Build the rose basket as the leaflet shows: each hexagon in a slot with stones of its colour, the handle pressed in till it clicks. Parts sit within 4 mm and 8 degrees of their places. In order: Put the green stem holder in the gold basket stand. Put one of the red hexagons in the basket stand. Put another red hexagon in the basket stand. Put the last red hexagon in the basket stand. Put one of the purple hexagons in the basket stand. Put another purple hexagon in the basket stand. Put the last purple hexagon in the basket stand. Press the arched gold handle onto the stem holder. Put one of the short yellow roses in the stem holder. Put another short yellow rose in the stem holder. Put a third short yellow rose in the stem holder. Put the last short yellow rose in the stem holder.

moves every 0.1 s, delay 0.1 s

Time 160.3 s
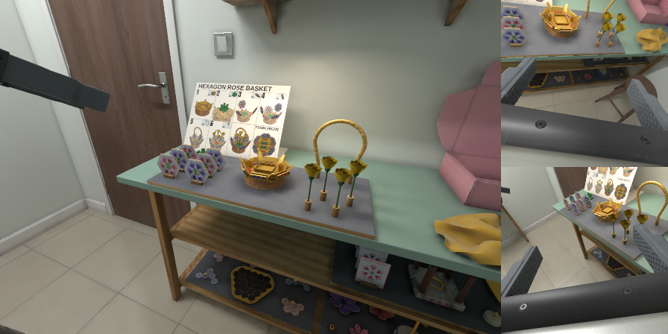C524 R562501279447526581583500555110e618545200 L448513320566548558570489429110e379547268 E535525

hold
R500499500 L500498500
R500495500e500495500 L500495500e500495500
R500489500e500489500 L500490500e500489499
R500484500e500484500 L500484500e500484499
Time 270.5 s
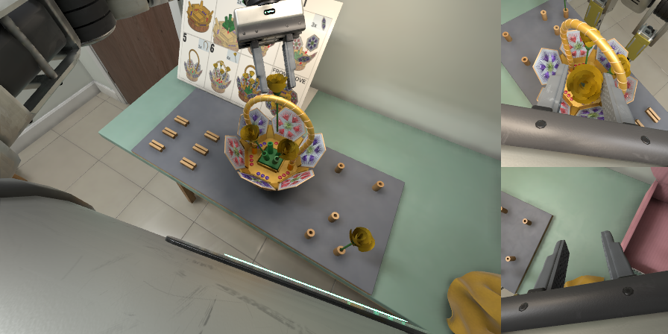C560 R621564278494582557599500511040e613522175 L506574328518566427402508484039e439537325 E519560

L497512498
hold
hold
hold
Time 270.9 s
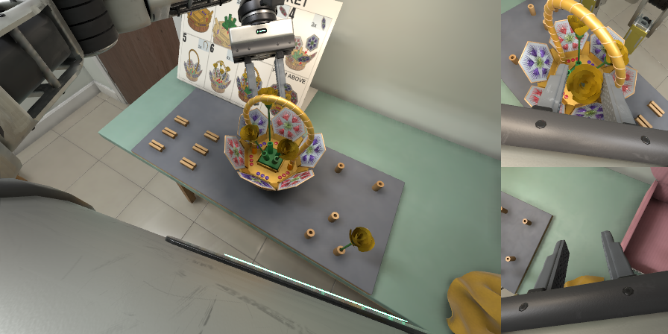C560 R621564278494582557599500511040e613522175 L505579328516566426401509487039e439538325 E519560

L501501500
L500503500
L500505499
L500505499
L501505499
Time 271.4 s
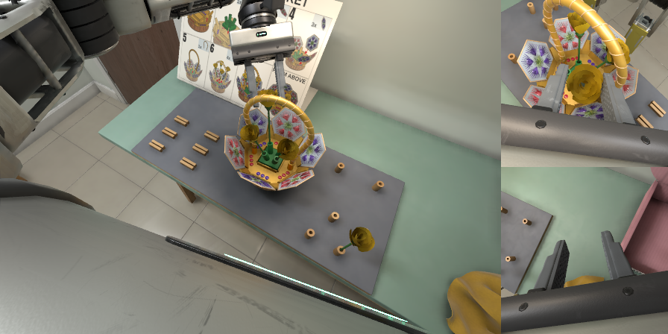C560 R621564278494582557599500511040e613522175 L505581328516566426401509487039e439539324 E519560

L501505499
L501506498
L501506498
L500505499
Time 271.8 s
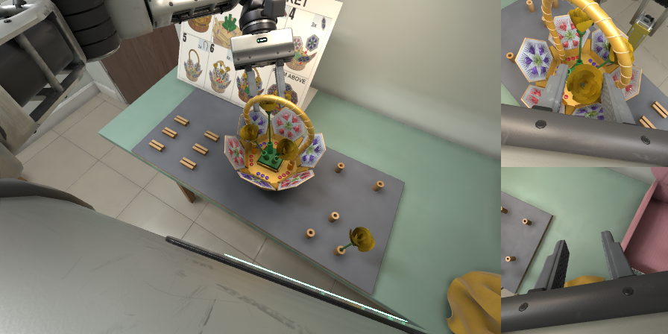C560 R621564278494582557599500511040e613522175 L506583327516566426401509487039e440540324 E519560

L500505499
L501505498
L501505498
L500505499
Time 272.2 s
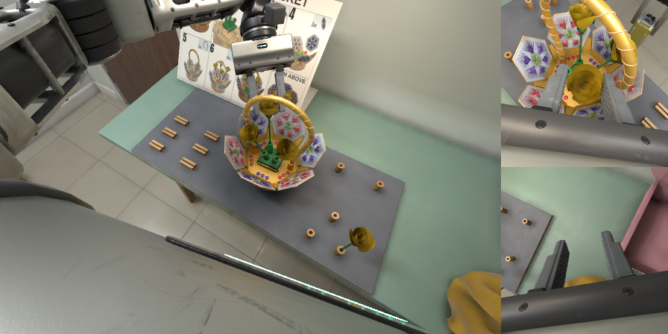C560 R621564278494582557599500511040e613522175 L506585326516566426401509487039e440541324 E519560

L500505499
L501504499
hold
L500501500
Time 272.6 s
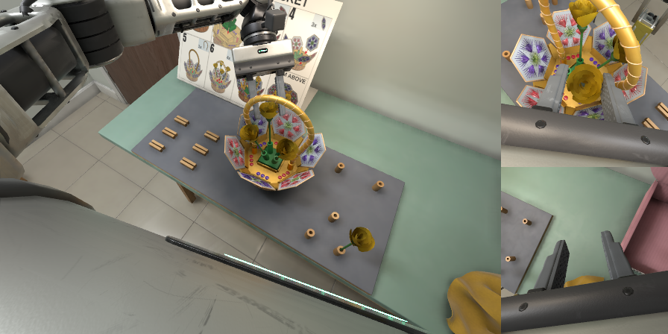C560 R621564278494582557599500511040e613522175 L506587326516566426401509487039e440542324 E519560

hold
hold
hold
L500500500500500500510
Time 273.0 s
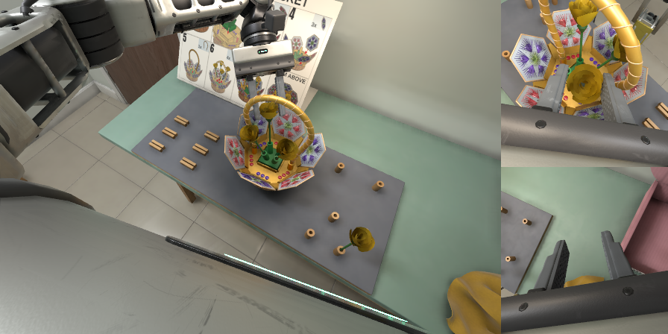C560 R621564278494582557599500511040e613522175 L506587326516566426401509487039e440542324 E519560

L500500500500500500508
hold
hold
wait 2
L499492506
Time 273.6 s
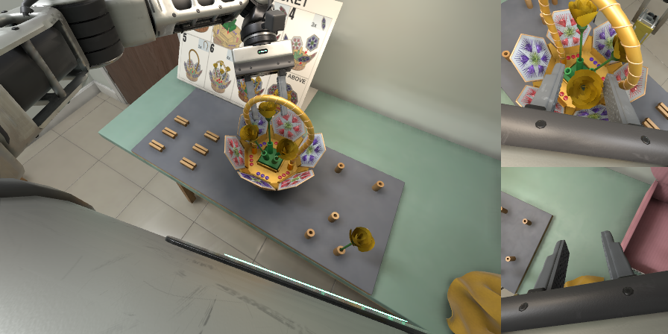C560 R621564278494582557599500511040e613522175 L506587326516566426401509487047e440542324 E519560

L497484513
L496478518
L496475520500500500504
L496471522501498501500
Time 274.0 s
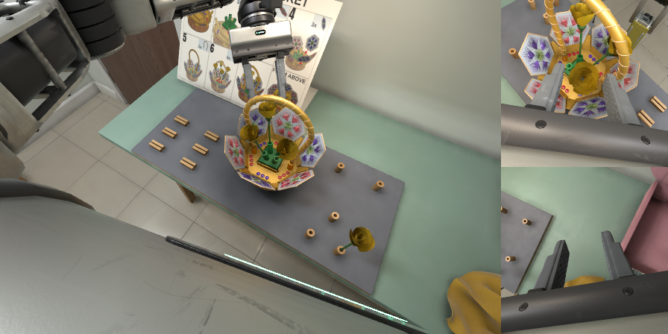C560 R621564278494582557599500511040e613522175 L504578333516566426401509487047e443538325 E519560

L497467522501497502500
L502460513502496502500
L508456501503494502500
L514463483504493503500
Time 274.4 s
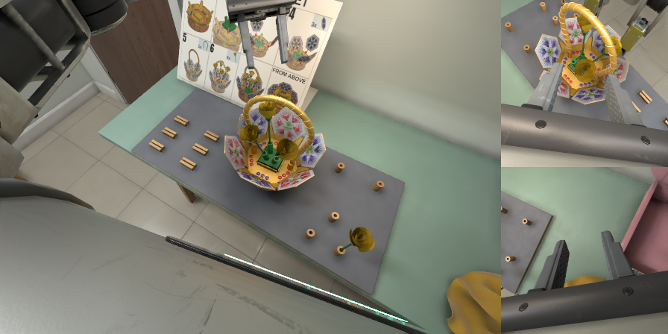C560 R621564278494582557599500511040e612522175 L505561338519568430402506480051e445529326 E519560

L519474467504493503500e481486500
Re500502499 L522484458504492503500
L522492454504491503500
L522499453504491503500
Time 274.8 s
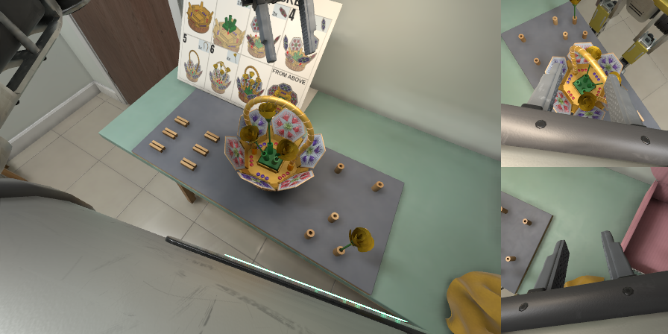C560 R621565278494582557599500511040e613523175 L514554322523574437405503469051e438525326 E519560

L523503453504491503500
L522509453504491503500e501496500
L522513454504491503500e504493500
L521516455504491503500e510496501
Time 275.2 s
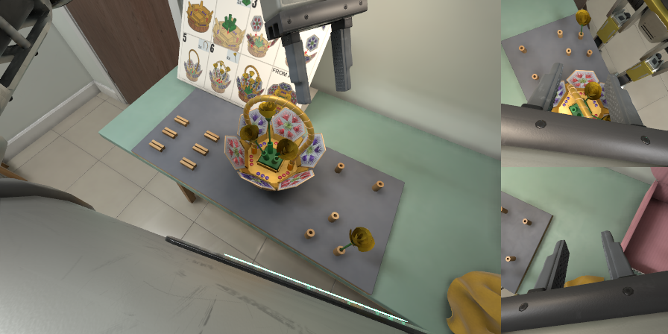C560 R621564278494582557599500511040e613523175 L524556302527579445410501457051e438522325 E519560

Re500499500 L521520456504491503500e515498501
L521524458504491502500e521496500
L520529460504491503500e523499500
L519531463504492503500e528499499
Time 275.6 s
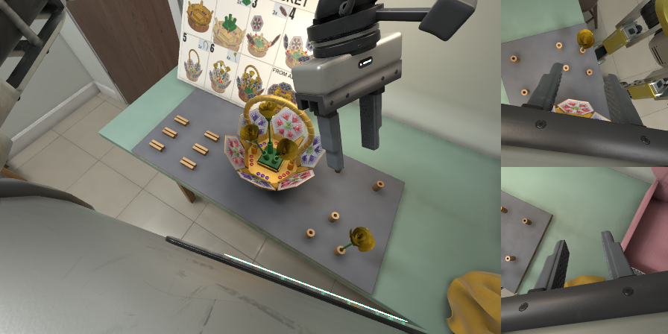C560 R621564278494582557599500511040e613523175 L533566284529584454416500445051e446521326 E519560

L517536467503493502500
L515537474503494502500
L512536480502495502500
L508530487502496501500
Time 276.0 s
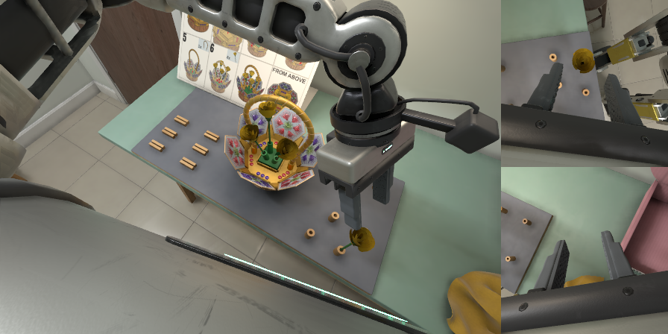C560 R621564278494582557599500511040e613523175 L539582272530587460422499438051e458523325 E519560

L505523492
R500500500 L502512496501499500500
L501504500
hold
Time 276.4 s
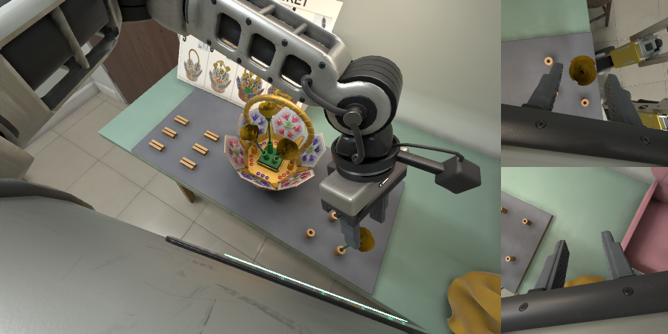C560 R621564278494582557599500511040e613523175 L541588270531588463423500436051e462526324 E519560

L500500500
L500501499
L501507498
L503515496
L504519495
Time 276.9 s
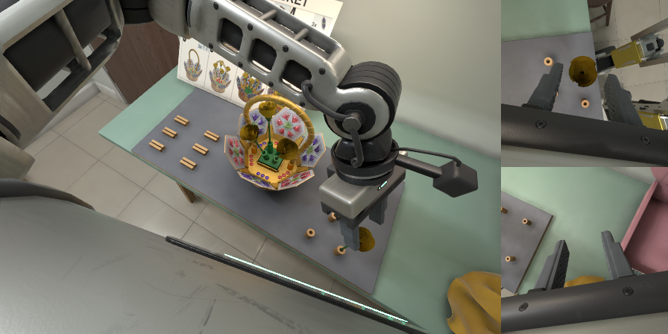C560 R621564278494582557599500511040e613523175 L541591269531588463423500436051e463527324 E519560

L504519495
L504516495
L503513496
L501507498
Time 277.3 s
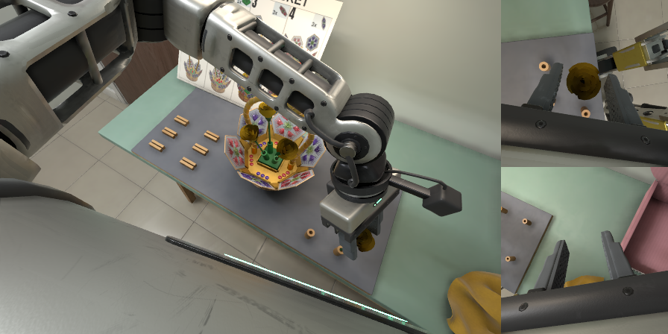C560 R621564278494582557599500511040e613523175 L543598267531588463423500436051e466532323 E519560

hold
L500500500
L500500500500500500460
L500500500500500500460
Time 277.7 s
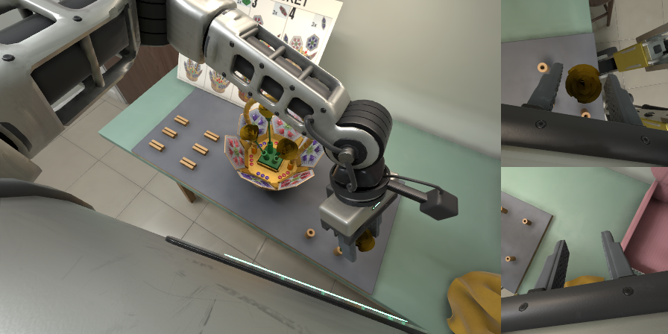C560 R621564278494582557599500511040e613523175 L543599267531588463423500436039e466532322 E519560

L500500500500500500461
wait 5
L500491500
L500481500
L499475502
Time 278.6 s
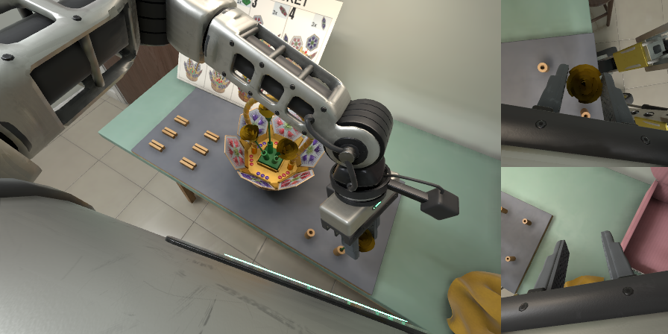C560 R621564278494582557599500511040e613523175 L543596267531588463423500436038e466530323 E519560

L498473506499501501500
L495470517499502503500
L493469530499503504500
L493473541498504505500
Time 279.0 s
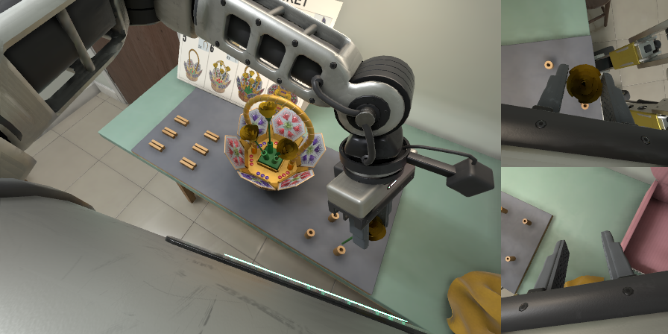C560 R621564278494582557599500511040e613523175 L541584272528588461422497438038e461524324 E519560

L493478547497504505500
L495481550497504506500
L497483551498505506500
L499486551498505507500
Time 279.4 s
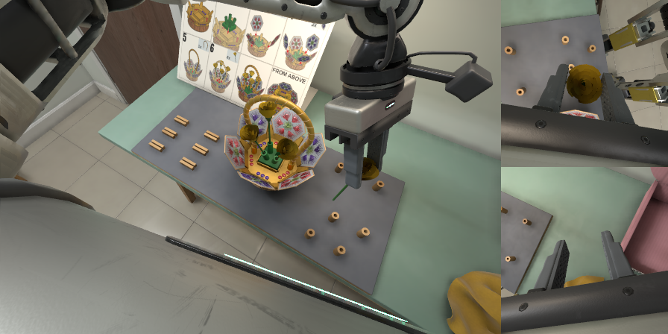C560 R621564278494582557599500511040e613523175 L539574293518588456419488443038e457523325 E519560

L498489551498505507500e514492496
Re500499500 L490495550499505506500
L481503545499505505500
L472513530499504505500
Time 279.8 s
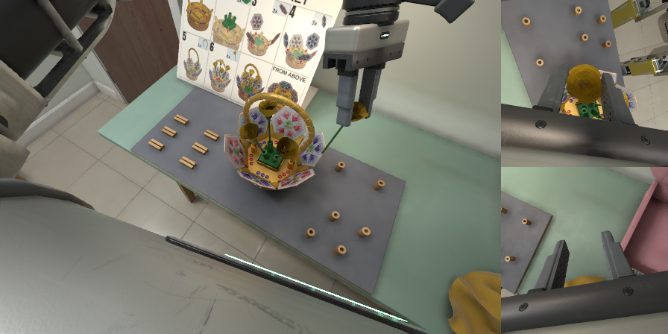C560 R621564278494582557599500511040e612523175 L535570314507588452416479450038e461521324 E519560

L467521515499503504500
L473520505500502503500
L483516500500501502500
L493509499
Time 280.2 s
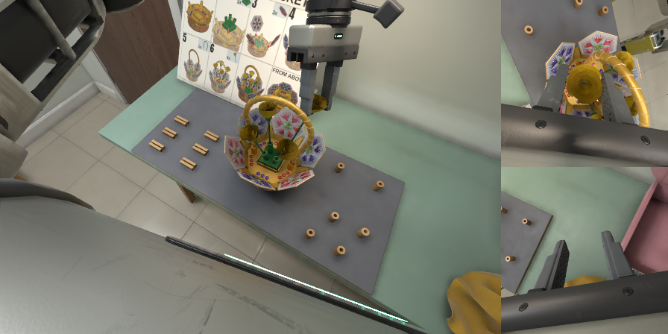C560 R621564278494582557599500511040e613523175 L524578320501587451415474454038e455525325 E519560

hold
L500500500
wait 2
L499502500
L498504500
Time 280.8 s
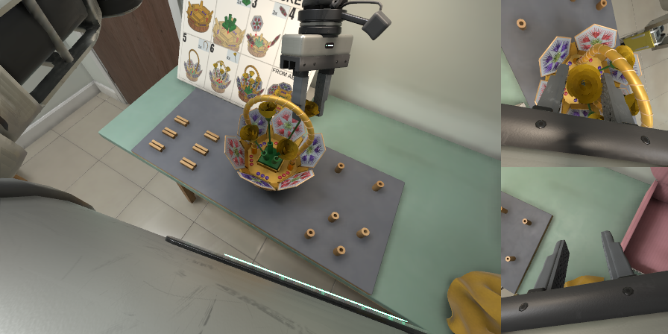C560 R621564278494582557599500511040e613523175 L522580320500587451415474454038e454525325 E519560

L497505500
L498505500
L499506499
L499506499
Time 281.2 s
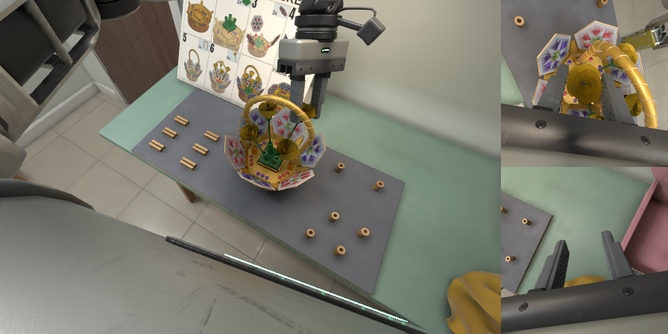C560 R621564278494582557599500511040e613523175 L521582320500587451415474454038e453526325 E519560

L498505499
L498505500
L499506500
L499506500
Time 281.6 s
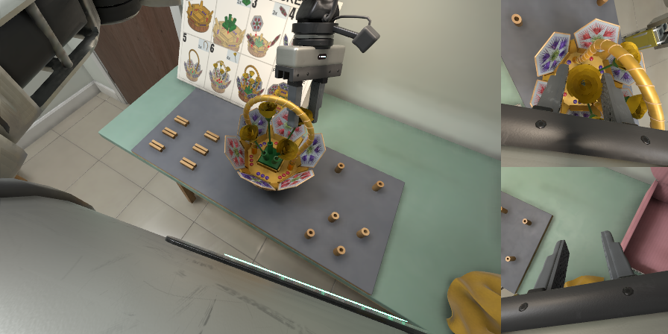C560 R621564278494582557599500511040e613523175 L521585320500587451415474454038e453528325 E519560

L498505499
L498505499
L498505500
L499505500
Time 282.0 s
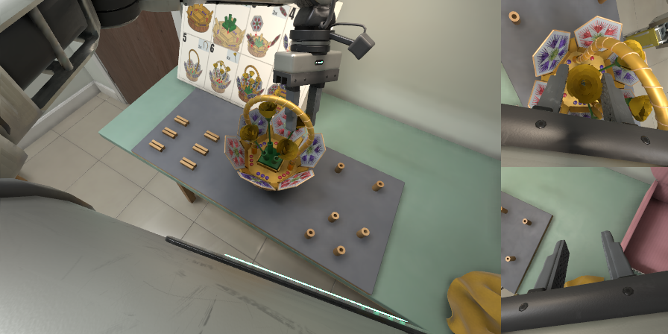C560 R621564278494582557599500511040e613523175 L520587319500587451415474454038e452529325 E519560

hold
L500501500
hold
hold
L500500500500500500510
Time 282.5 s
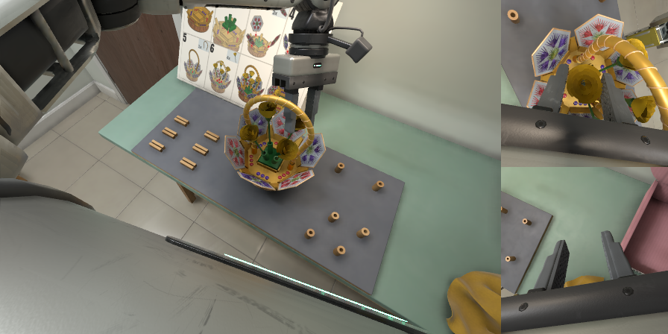C560 R621564278494582557599500511040e613523175 L520588319500587451415474454038e452529325 E519560

L500500500500500500509
hold
hold
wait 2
L500490505
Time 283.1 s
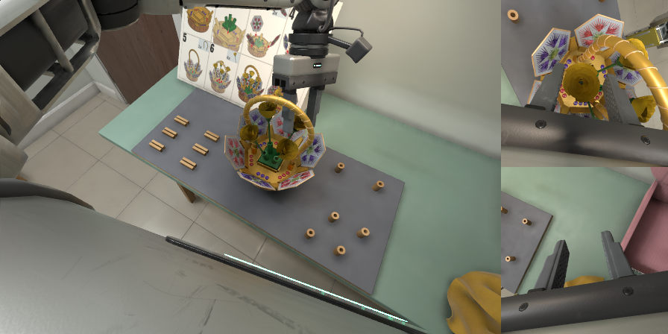C560 R621564278494582557599500511040e613523175 L520588319500587451415474454047e452529325 E519560

L500480511
L502471513500498500500
L503465512500496500523
L501456508501493499500
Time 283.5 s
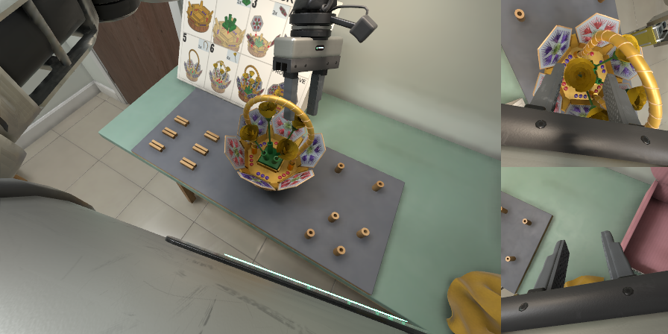C560 R621564278494582557599500511040e613523175 L520578324501587451416474452050e453524325 E519560

L496452502502489498500
L480460493502487498500
L464473486502485498500
L454486482502484498500
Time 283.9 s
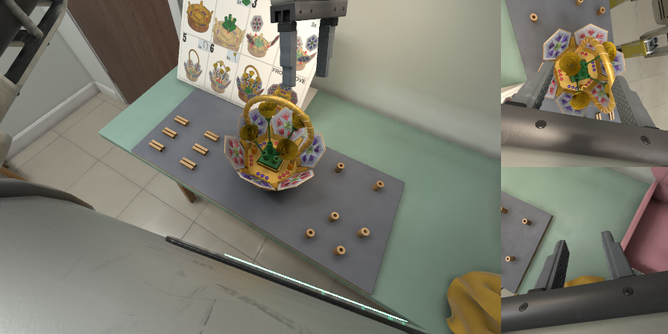C560 R621565278494582557599500511040e612523175 L515560323511589455425478438070e437516325 E519560

L451495480502484498500e431495484
L450499479501485499500
L451498479501486499500
L455496480501488499500
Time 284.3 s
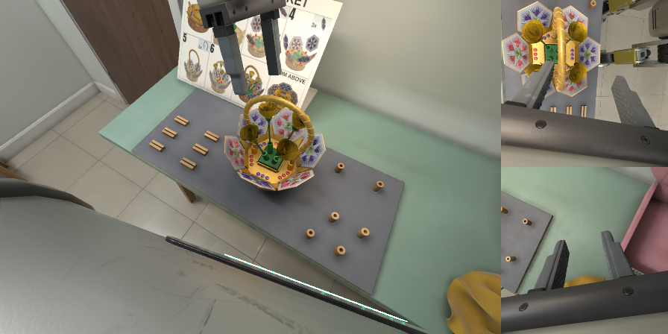C560 R621565278494582557599500511040e613523175 L494558314523589462441482421070e409515316 E519560

L460494481501490499500
L470494485500493499500
L480496490500496500500
L490499496
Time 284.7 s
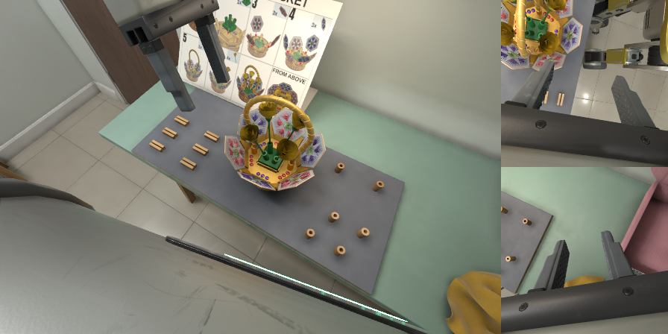C560 R621565278494582557599500511040e613523175 L479555307530589467452484414070e394517305 E519560

hold
L499501500
hold
hold
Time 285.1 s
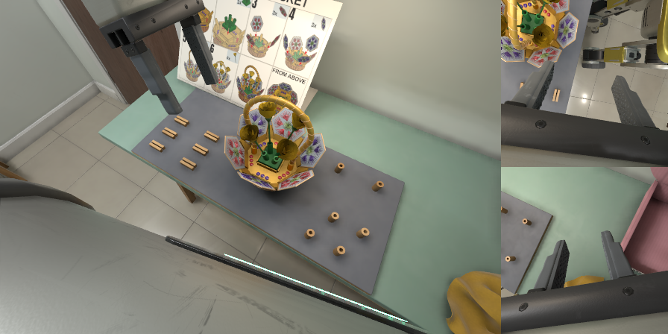C560 R621565278494582557599500511040e613523175 L477555306530590467453484413070e393517304 E519560

hold
hold
hold
hold
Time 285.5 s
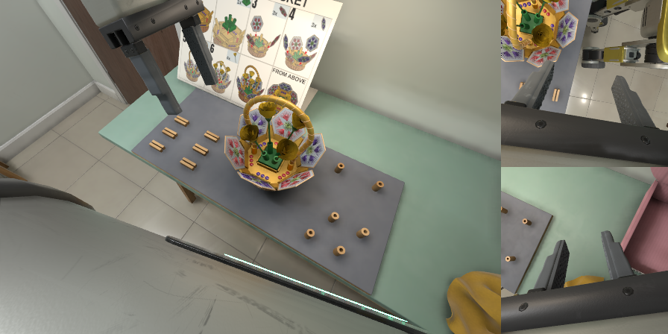C560 R621565278494582557599500511040e613523175 L477555306530590467452484413070e393517304 E519560

hold
hold
hold
hold
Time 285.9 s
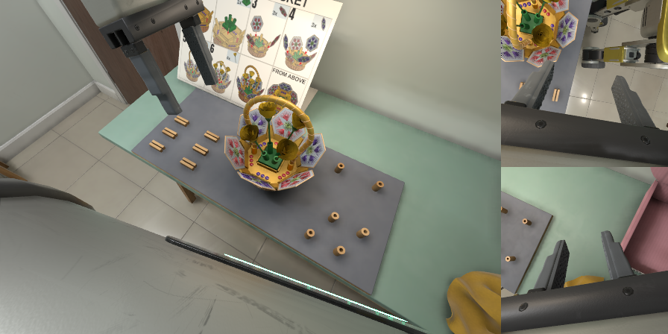C560 R621565278494582557599500511040e613523175 L477555306530590467452484413070e393517304 E519560

done
